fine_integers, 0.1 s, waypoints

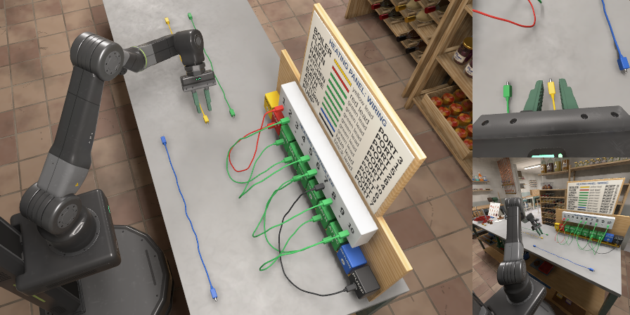R 576 240 62, -4 -61 -79, -100 5 1, 26. Base. Camera 377 -622 1178, 18 49 -85, 94 -35 0
57649,24042,6238,17878,-18769,6088,2580,0,0,0

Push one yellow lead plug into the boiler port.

57791,24093,3354,18511,-18263,6373,2580,12,-4,3
